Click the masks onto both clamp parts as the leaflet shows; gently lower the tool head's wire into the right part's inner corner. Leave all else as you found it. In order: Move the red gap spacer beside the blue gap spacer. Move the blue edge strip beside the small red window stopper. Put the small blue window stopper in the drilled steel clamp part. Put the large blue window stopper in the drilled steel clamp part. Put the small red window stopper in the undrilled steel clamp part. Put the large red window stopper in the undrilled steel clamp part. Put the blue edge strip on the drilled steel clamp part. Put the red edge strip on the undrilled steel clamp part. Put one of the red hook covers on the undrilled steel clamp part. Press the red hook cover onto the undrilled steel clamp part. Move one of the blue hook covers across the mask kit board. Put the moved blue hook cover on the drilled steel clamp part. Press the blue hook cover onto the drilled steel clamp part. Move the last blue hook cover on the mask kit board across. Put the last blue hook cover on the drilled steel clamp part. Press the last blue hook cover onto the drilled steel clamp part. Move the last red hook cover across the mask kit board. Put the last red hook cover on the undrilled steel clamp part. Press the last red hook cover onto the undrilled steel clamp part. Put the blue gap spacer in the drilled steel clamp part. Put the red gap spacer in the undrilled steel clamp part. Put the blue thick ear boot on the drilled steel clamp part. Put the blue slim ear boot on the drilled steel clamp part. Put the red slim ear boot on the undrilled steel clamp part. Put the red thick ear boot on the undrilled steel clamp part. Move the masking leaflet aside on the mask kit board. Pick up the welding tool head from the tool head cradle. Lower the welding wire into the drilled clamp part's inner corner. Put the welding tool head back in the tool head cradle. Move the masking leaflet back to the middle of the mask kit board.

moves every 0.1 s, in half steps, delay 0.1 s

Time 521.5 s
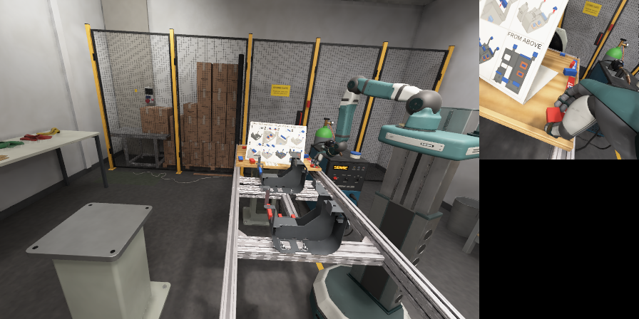C520 R639618584453588507515500599037t517522625i521574626m504574625e663485549

R505506496501524525500
R505508496501522525500t499494500
R505510496499522526500
R504510494499522526500t499497500
R504510494498518524500t499500500i500499500
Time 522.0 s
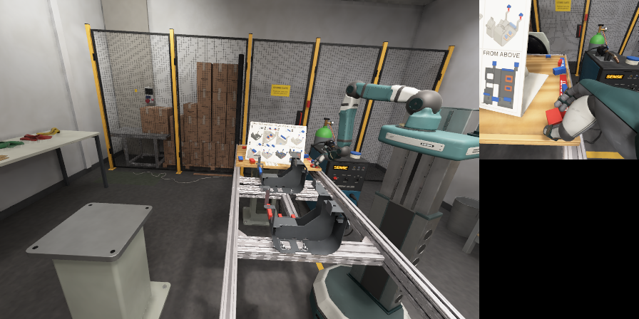C520 R639618584436574520535505594043t516516625i521574626m506574625e663491551

R502512495496514518500t500508499i500496499m498498500
R500510496497508510500t501515498i500492498m498496499
R500510494497502503500t501519496i500489497m498495499
R500510494t500509499i500494499m498497500
Rt500505499i500495499
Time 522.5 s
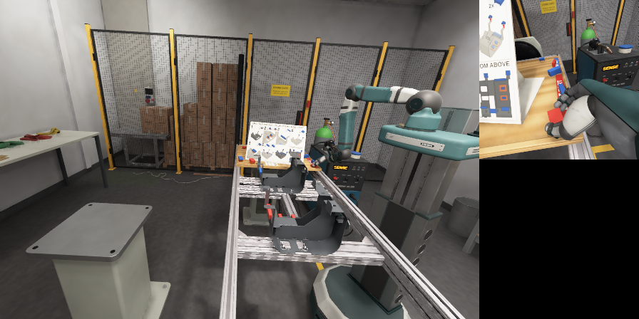C520 R639618585431568524540508591034t516523624i521571625m506573624e663494551

R500500500500500500500t500503500i499497500m498498501
hold
Rt500504499i499496500m499498500
Rt500506499m500498500
R500500500500500500500
